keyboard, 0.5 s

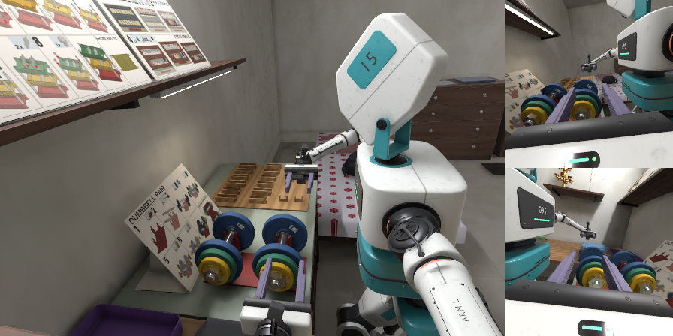R 112 488 909, -23 0 -97, -97 0 23, 64. L 28 485 532, 22 1 98, 98 0 -22, 64. Base. Camera 695, -4 40 92, 99 10 0

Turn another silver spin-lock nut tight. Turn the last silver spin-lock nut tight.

R> d1 w1 L> r1
